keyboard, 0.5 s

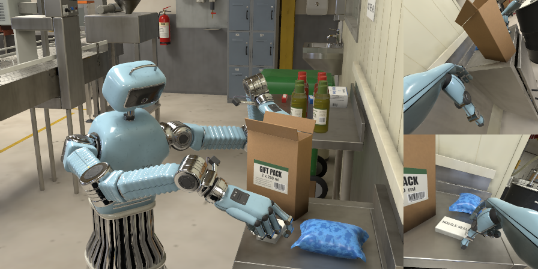R 158 587 1065, 21 91 37, 89 -2 -45, 41, tips 17 44 128, 16 133 127, 7 69 82, -9 63 72, -21 61 63. L 250 529 1500, 0 100 0, -52 0 85, 108, tips 16 -23 126, 25 -155 127, 7 -155 127, -11 -156 122, -28 -156 103. Camera 618, 0 30 95, 100 1 0

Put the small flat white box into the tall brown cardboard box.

R> f12 w1 x13 thumb -1 8 0 index 0 -7 0
